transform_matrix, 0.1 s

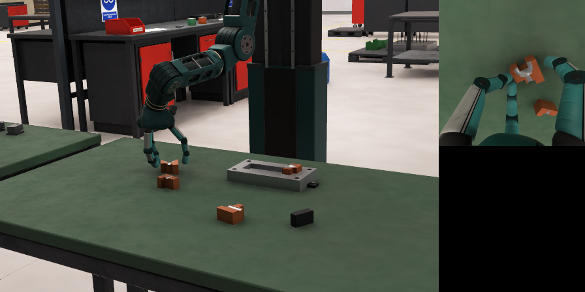R 390 -137 33, 0 1 -100, 41 91 0, 44, tips 0 -8 153, 60 35 153, -12 7 152. Base. Camera 1630 840 497, -82 -51 -26, -52 85 -4
matrix: -0.913 0.408 -0.003 0.390 0.408 0.913 0.006 -0.137 0.005 0.004 -1.000 0.033; gripper: 0.044; thumb: 0.000 -0.008 0.153; index: 0.060 0.035 0.153; middle: -0.012 0.007 0.152
base: 0.000 0.000 0.000

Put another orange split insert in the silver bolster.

matrix: -0.913 0.408 -0.001 0.391 0.408 0.913 0.005 -0.137 0.003 0.004 -1.000 0.030
